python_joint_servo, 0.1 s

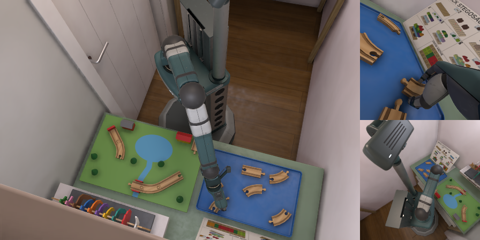R joints -75 61 89 -6 -2, 216 618 800, 2 -1 -100, 24 97 -1, 27, tips 15 16 125, 15 74 126, 6 43 70. Torso joints 682. Base. Camera 366 778 2308, -12 -38 -92, -86 51 -9
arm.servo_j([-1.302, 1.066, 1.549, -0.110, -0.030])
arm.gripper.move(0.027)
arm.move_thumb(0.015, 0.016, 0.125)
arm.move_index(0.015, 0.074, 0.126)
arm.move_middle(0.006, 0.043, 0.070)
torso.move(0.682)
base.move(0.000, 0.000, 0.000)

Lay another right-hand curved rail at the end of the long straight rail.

arm.servo_j([-1.345, 1.067, 1.546, -0.117, -0.186])
arm.gripper.move(0.012)
arm.move_thumb(0.015, 0.019, 0.124)
arm.move_index(0.015, 0.071, 0.126)
